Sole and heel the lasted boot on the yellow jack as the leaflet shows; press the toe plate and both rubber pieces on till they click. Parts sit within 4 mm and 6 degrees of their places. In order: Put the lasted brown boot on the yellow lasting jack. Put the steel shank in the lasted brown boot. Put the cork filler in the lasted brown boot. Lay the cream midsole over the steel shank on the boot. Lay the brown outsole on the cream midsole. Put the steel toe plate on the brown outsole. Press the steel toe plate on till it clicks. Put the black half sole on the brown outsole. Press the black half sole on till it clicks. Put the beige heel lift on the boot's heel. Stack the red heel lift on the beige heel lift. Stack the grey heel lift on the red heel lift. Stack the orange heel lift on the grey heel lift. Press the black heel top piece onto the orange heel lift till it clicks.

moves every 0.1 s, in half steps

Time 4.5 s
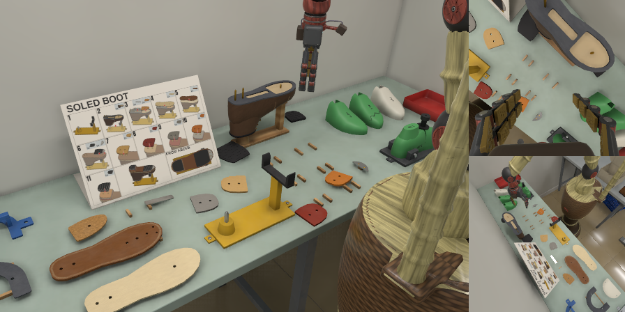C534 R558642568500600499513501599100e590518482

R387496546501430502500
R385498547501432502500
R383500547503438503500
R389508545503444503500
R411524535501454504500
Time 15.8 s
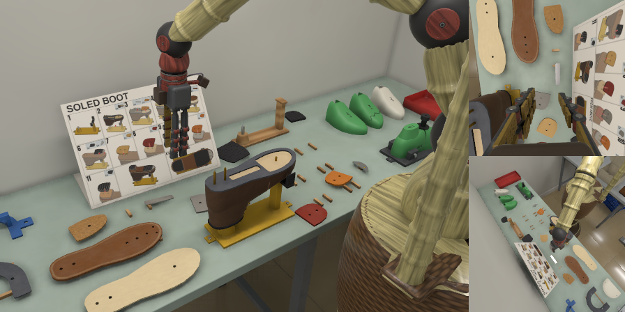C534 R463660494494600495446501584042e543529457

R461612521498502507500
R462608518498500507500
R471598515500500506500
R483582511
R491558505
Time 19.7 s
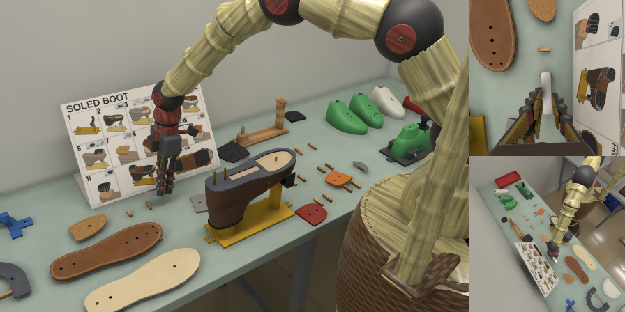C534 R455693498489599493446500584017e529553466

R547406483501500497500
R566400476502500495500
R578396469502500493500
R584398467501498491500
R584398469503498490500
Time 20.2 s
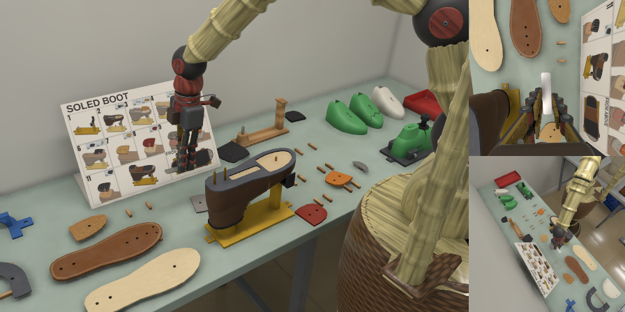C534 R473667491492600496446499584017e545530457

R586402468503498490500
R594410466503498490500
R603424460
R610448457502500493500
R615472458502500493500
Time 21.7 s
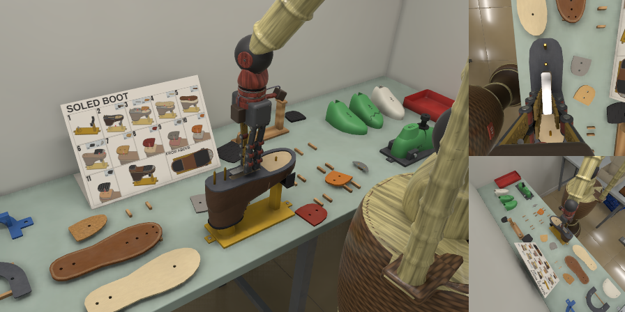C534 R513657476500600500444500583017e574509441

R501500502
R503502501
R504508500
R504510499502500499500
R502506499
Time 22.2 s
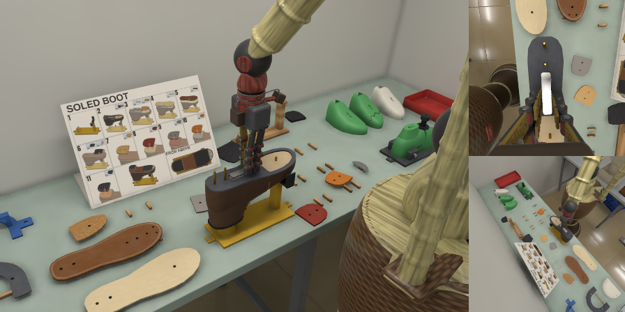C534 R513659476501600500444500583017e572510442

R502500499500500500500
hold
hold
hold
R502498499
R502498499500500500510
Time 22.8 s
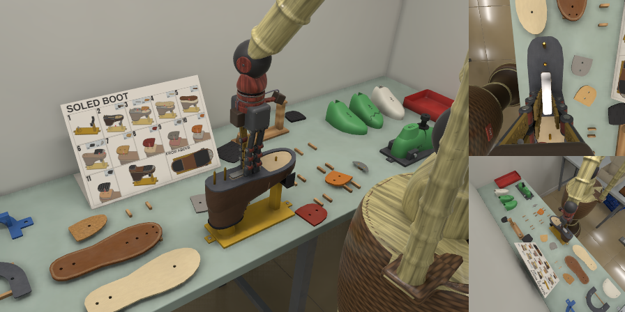C534 R513659476501600500444501583017e572510442

R502498499500500500504
hold
hold
hold
hold
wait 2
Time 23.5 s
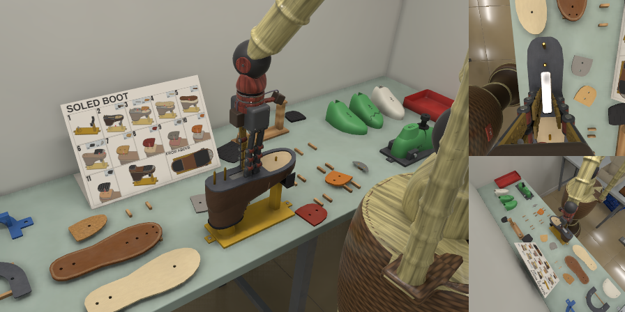C534 R512659476501600500444501583021e572510442

R504472500
R500446500
R480428497
R453428494500498500540
R414446491500498500540
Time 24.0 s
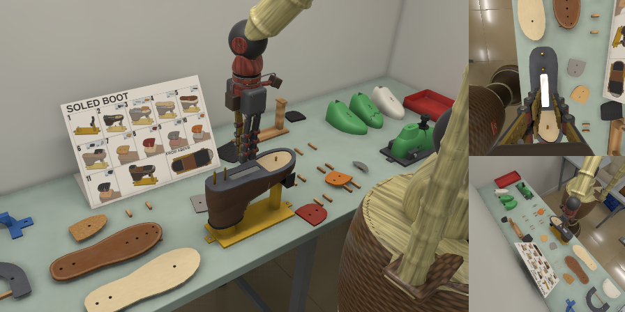C534 R508647475500600500444500583021e576506439

R383470488499496498540
R365492488499496498540
R363504486499496503540
R371518486499494503540
R376530486500494504540
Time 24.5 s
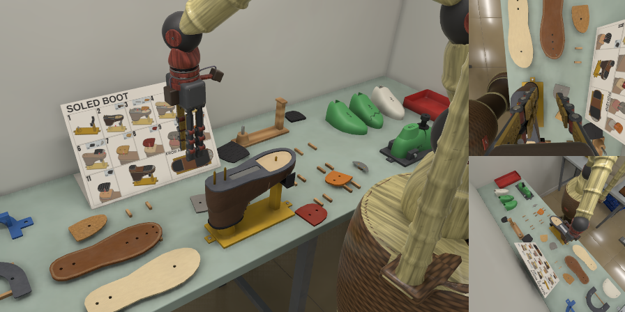C534 R473645472502600500441501581042e554516442

R380548487501494504540
R383560488501494504535
R386570486499494503500
R387572488500494504500
R389574488501494504500
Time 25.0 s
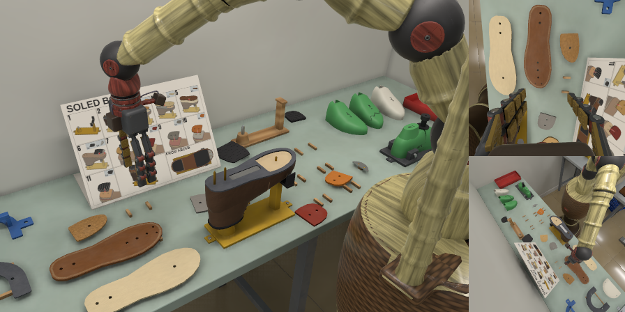C534 R441662469502600499437502577086e528538444

R389572488501494504500
R396568489500496504500
R403566491500496504500
R414564491
R426564491
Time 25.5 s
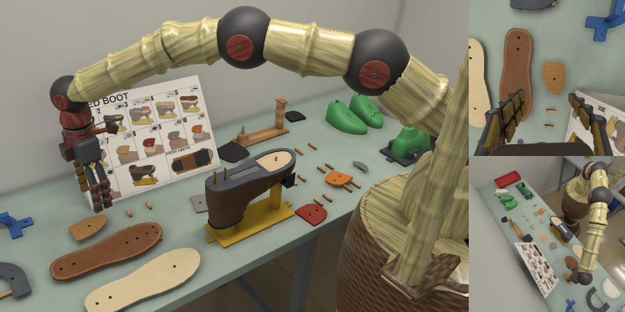C534 R414680467502600499434502575086e508570445

R451560495501498504500
R478554498
R496534500
R504512500500500504500
hold
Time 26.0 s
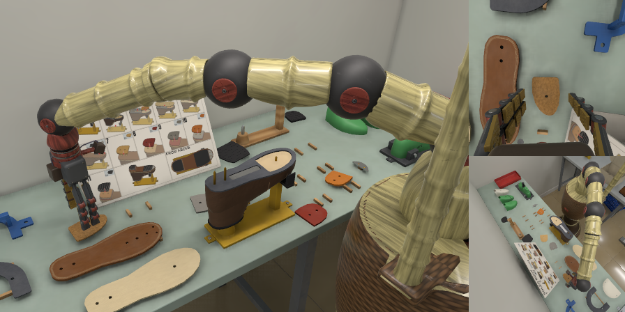C534 R406692466501600500433501574086e504586445

hold
hold
hold
hold
hold
hold
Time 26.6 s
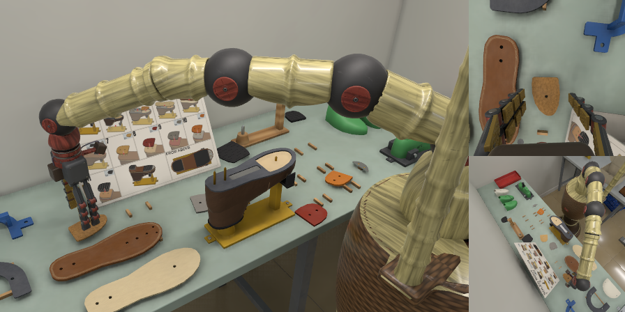C534 R406692466500600500433500574086e504585445

R508518497
R507540495
R507548495
R504536499
R504518500
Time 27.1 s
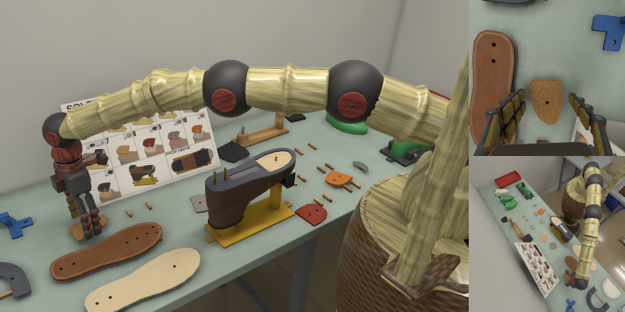C534 R407701466501600500433501574086e503592445

R506502500
hold
R506494498501500502477
hold
hold
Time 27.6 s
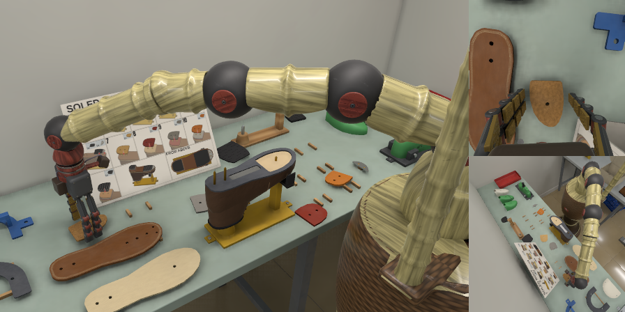C534 R407702466500600500433500574085e503592445

hold
hold
hold
hold
hold
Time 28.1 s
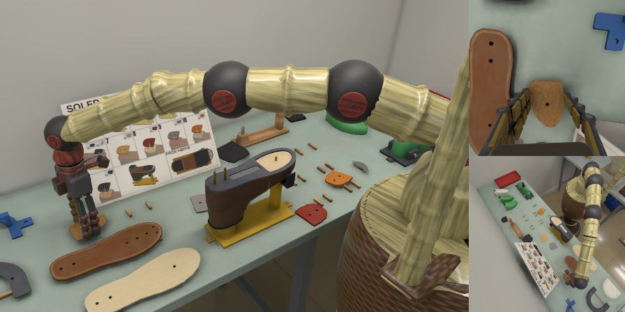C534 R407702466500600500433500574066e503592445

R506494500500500500495
hold
hold
R504496499
hold
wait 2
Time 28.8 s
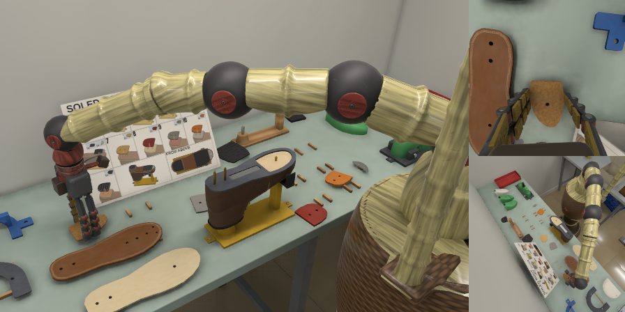C534 R407702466500600500433500574066e503592445

R506472500
R510446498
R524422502
R545416507
R566416512
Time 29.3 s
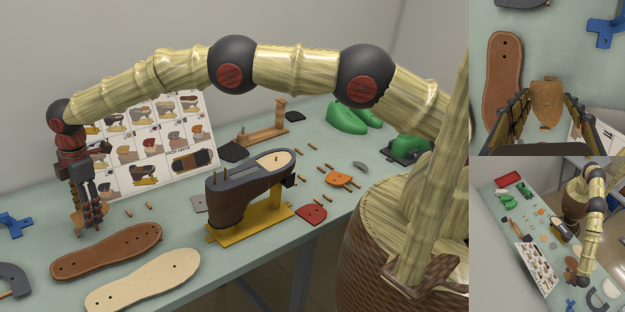C534 R411689466499600500433499574066e507576445

R582420515
R596420518499502498500
R605416519
R612414521499502496500
R616416521
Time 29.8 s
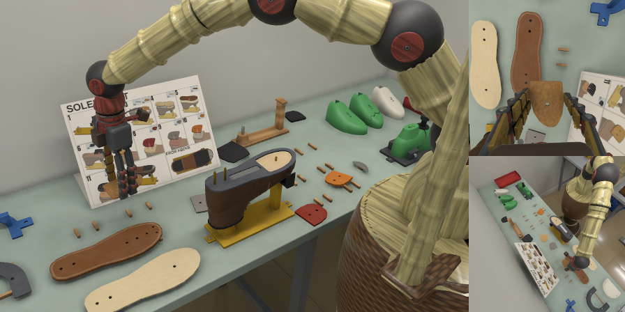C534 R436668471498600500434499575066e524543446

R616416519499502496500
R614416520500504496500
R615414522
R615416522
R619424522499502496500
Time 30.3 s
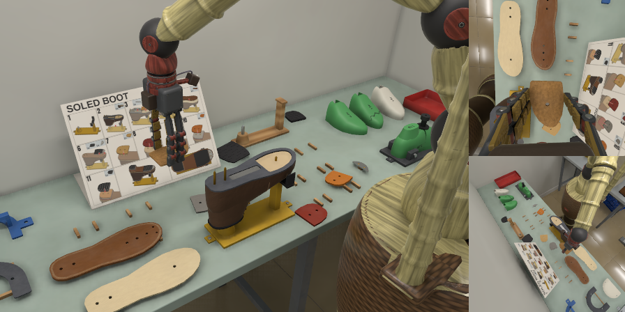C534 R465647476499600500435499576066e549519444

R623434523499504496500
R630450525
R637466524501502497500
R639482526501502497500
R639490526
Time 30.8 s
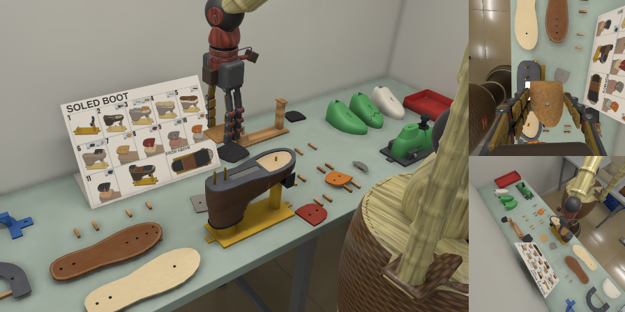C534 R499636482498600500437499578066e576505440

R637504526499504496500
R633516526
R608542520
R567568514
R531576508
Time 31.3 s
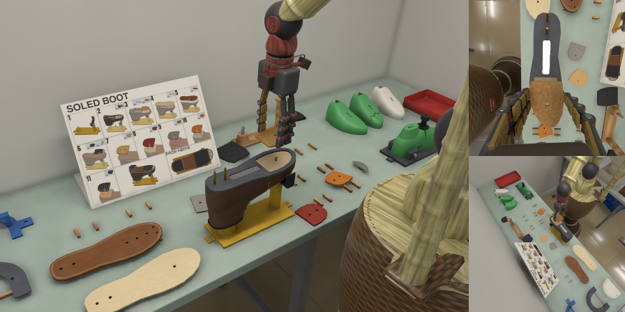C534 R529644487499600499439500579066e588503439

R510568503
R504542500
hold
R506498498
hold
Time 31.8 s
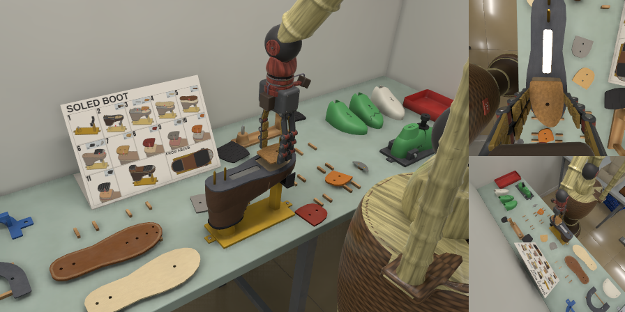C534 R530654488500600500439500579066e584507443

R502498499500502500500
hold
hold
R502500499
R500504500
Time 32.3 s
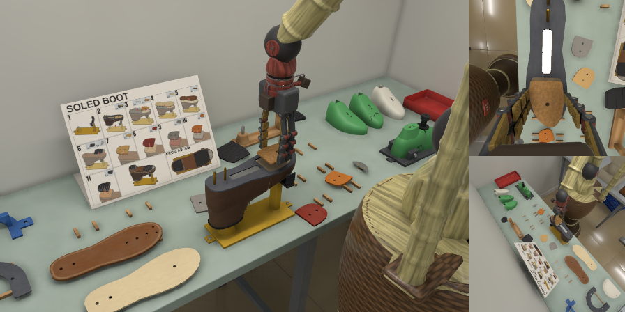C534 R529655488500600500439500579066e583507443

R500510500
R502514499
R504516499
R502514499
R502508499
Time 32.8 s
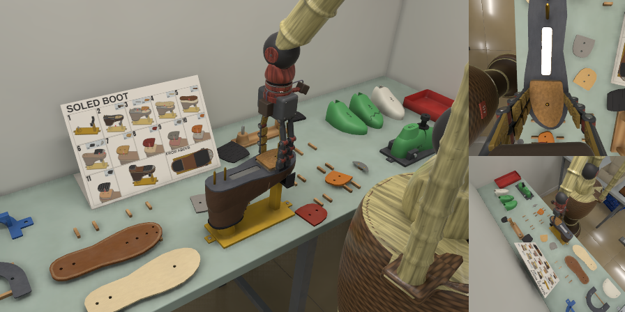C534 R529659488500600500439500579066e581509445

hold
hold
hold
R504498500500498500500
R506498500500498500510
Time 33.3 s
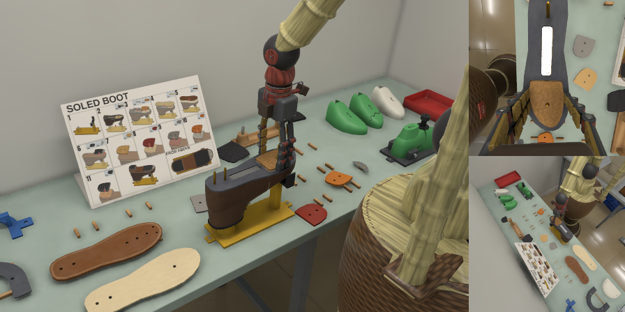C534 R529660488500600500438500579066e580509445

R506496498500500500504
R504496499500500500500
hold
hold
hold
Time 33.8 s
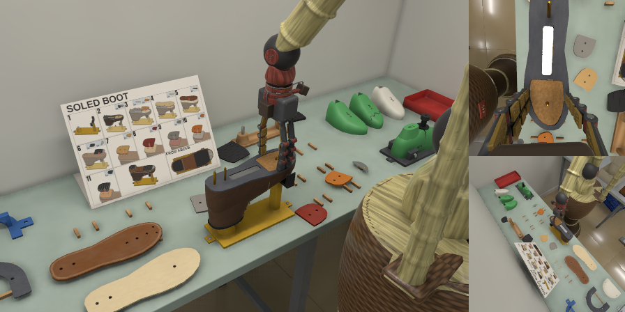C534 R529659488500600500438500579070e580509445

hold
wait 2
R501474497
R495452493
R473452474
R445468450500500500526
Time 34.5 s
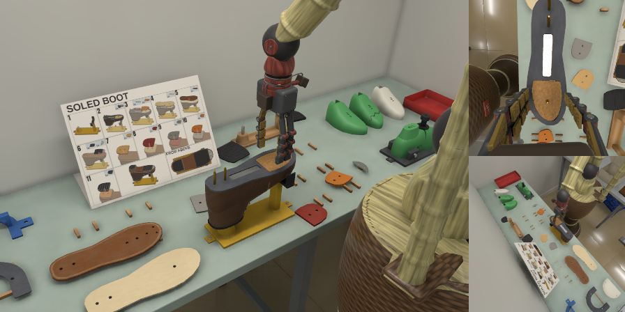C534 R527653485500600500438500579070e583506441

R419484432500502500500
R405492420
R398500414498502501500
R399506411
R402518412499502503500
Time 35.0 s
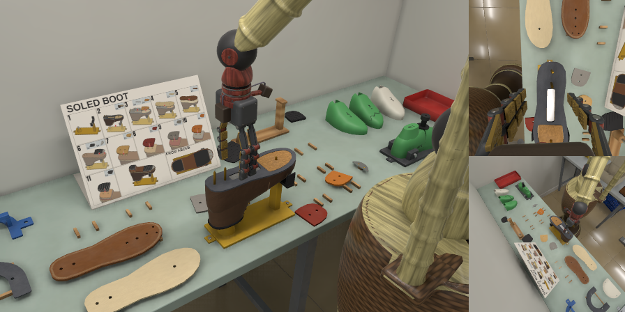C534 R502652465501600501440500580085e571508436

R403528414499504503500
R403540416
R406550417497502503500
R409558420497504503500
R410560422
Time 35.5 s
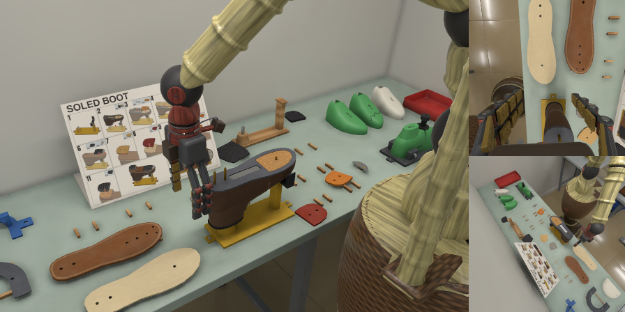C534 R476663443501600501443500582096e549520431

R410560422499502503500
R409560420500502504500
R412560422500502504500
R415558425499502503500
R425558436497502503500
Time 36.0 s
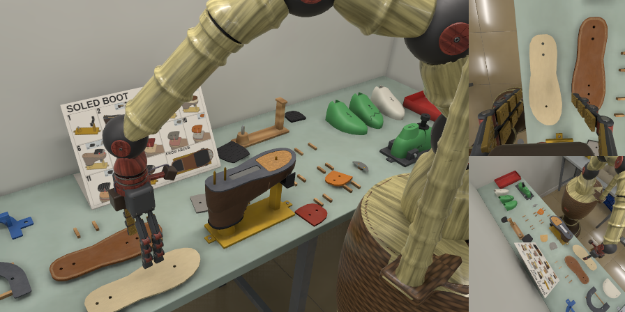C534 R451679423502600501444500583096e528538421

R441558449
R466554470
R488548485
R499530496
hold
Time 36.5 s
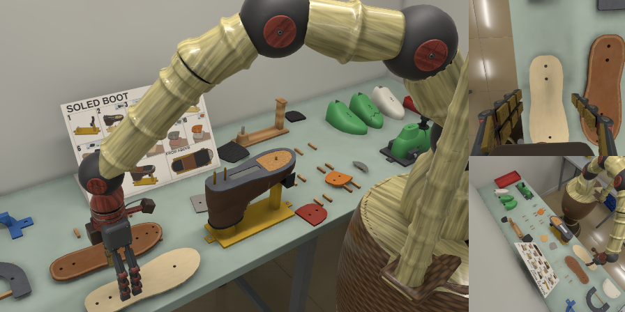C534 R442693415501600500445500583096e519550418

hold
hold
R504520500
R504542500
R506550500
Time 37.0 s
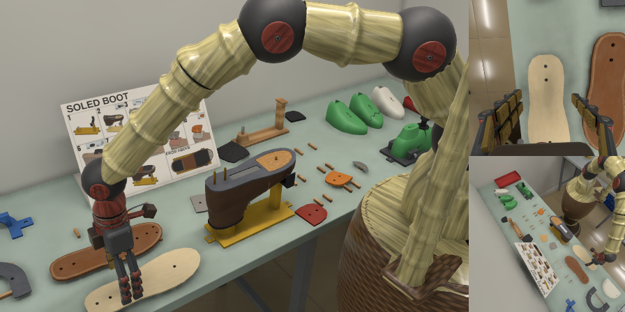C534 R443698415500600500445500583096e518553418

R502536499
R504518499
hold
hold
R504496499500502500471
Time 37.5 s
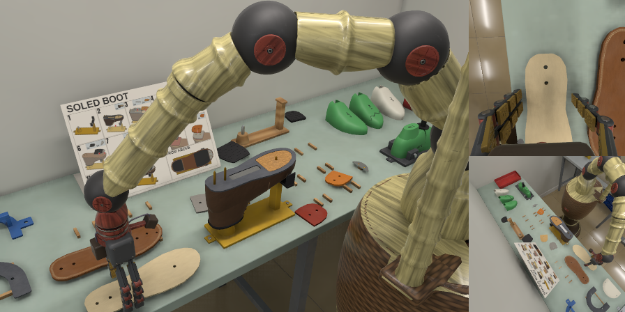C534 R443703415500600500445500583096e516557418

R502496499
hold
hold
hold
hold
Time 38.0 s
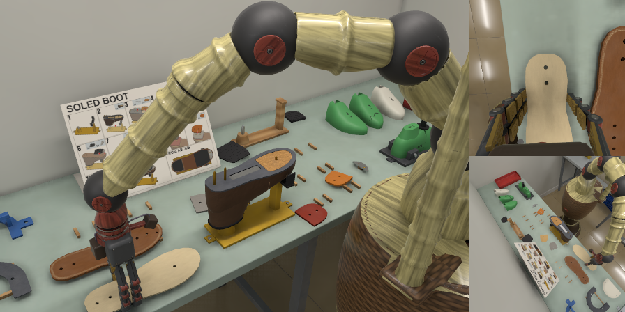C534 R443703415500600500445500584078e516557418

hold
hold
hold
hold
R504474500
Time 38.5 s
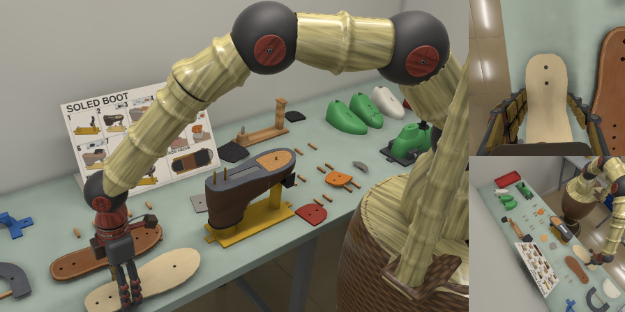C534 R443703415500600500445500584077e516557418

R504448500
R502420499
R504406499
R502386499
R502372499
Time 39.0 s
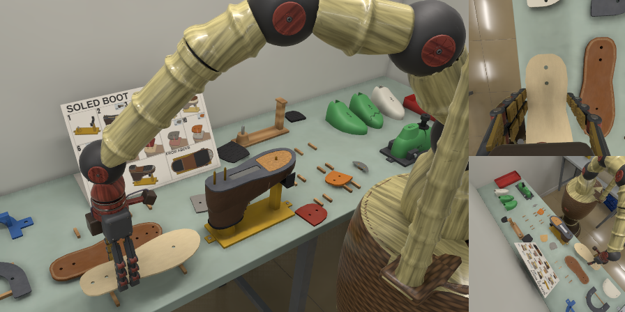C534 R443683415499600499445500584077e523544418

R502362499
R504360500
R514362510
R527370522
R556400548
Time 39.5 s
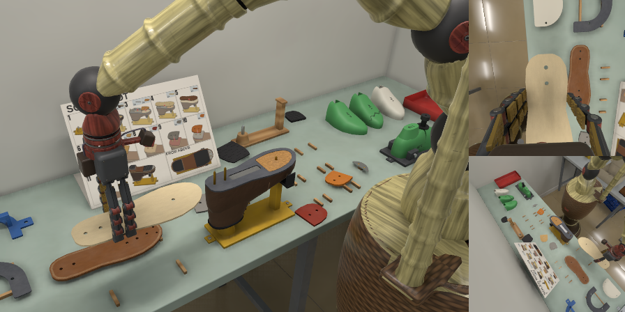C534 R445648417499600499445500584077e537525419

R581432570
R597466586
R601486591
R603498590
R603498590
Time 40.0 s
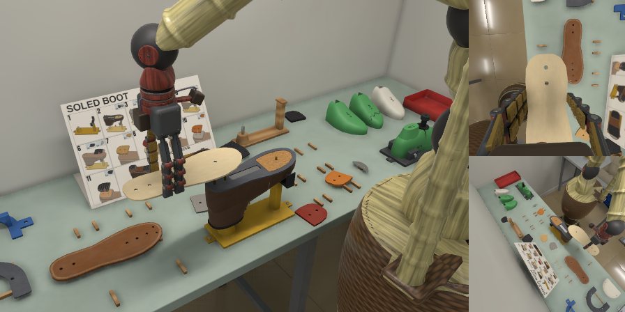C534 R469640438499600499445500584077e557512428

R605496589
R606496591
R606498591
R600502587
R588510576
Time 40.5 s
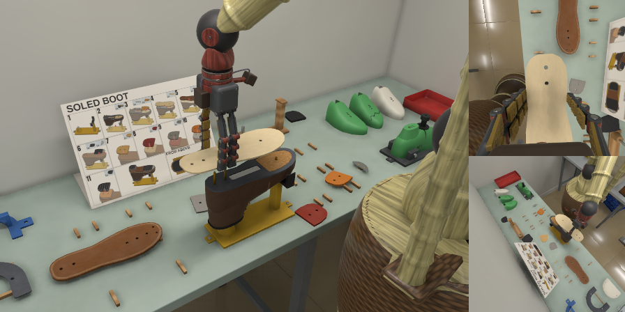C534 R496640462499600499445501584077e574505434

R572522563e510496522
R546536538
R519542517
R507530502
R502508499
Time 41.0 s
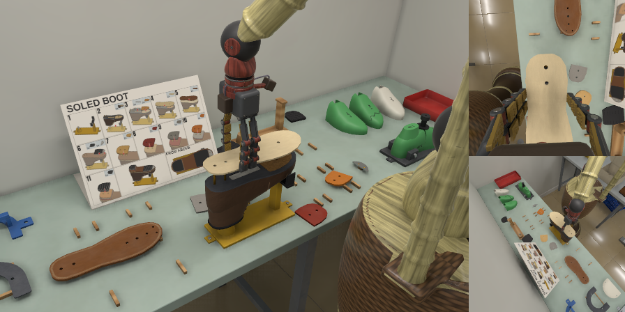C534 R505649471500600499445501584077e574506438

hold
hold
hold
hold
hold
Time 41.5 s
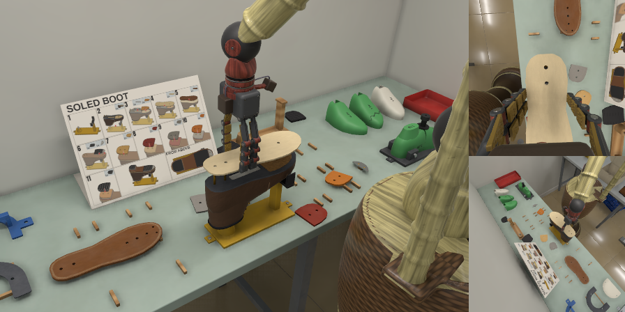C534 R505648471500600499445500584077e574506438

R500496500
hold
hold
hold
R504500499500498500500
R504504499
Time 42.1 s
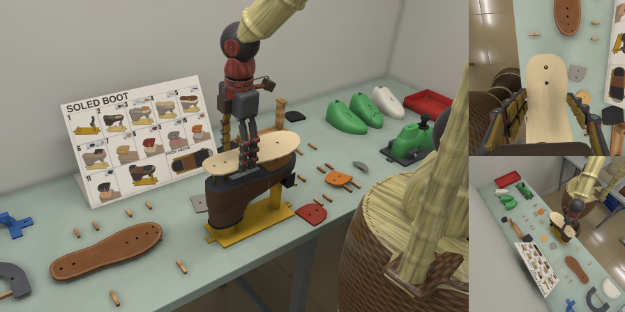C534 R505649471500600499445500583077e574506438

R504510499
R504514499
R504518499
R504518499
R503518501
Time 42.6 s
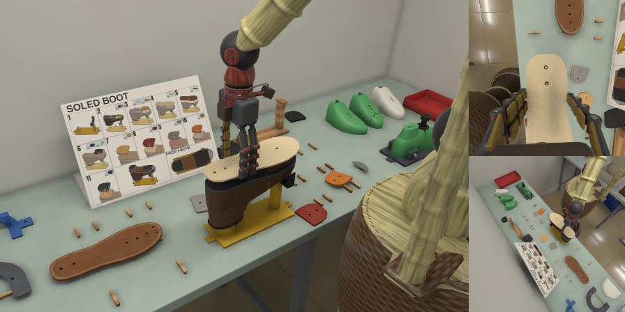C534 R505653470500600499445501583077e571508439

R503518501
R504518500
R504516499
R502516499
R502514499
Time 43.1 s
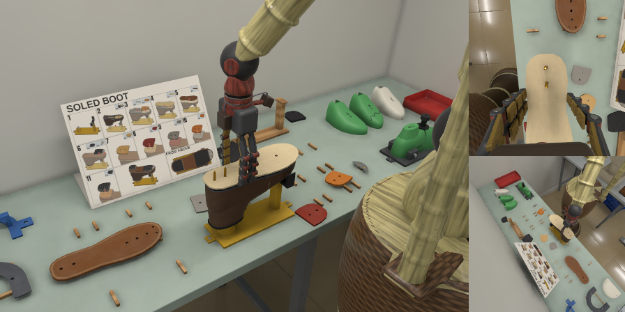C534 R505659471500600499445501583077e568511441

R504508499
R504502499
hold
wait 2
R503498501500500500510
hold
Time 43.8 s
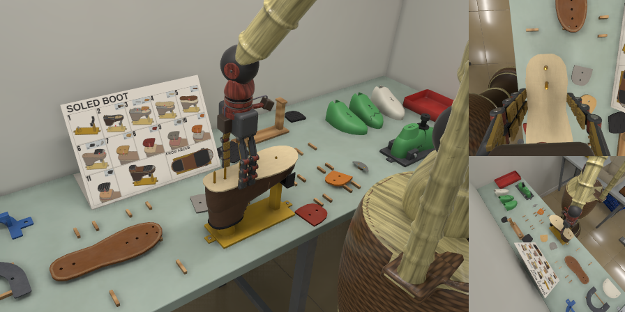C534 R505661471500600500445500583077e567511441

hold
hold
R504498499
hold
R504492499
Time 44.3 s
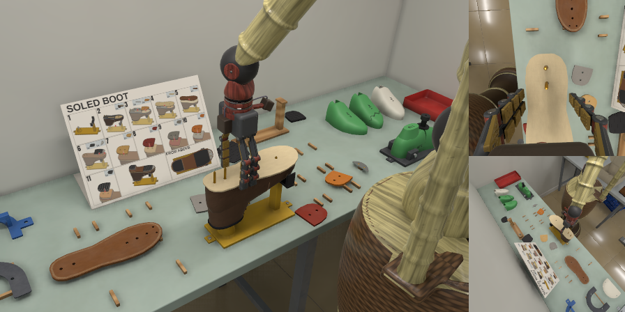C534 R505661471500600500445500583087e567511441

R502474499
R495454498
R467454486
R435466473500500500509
R403484463
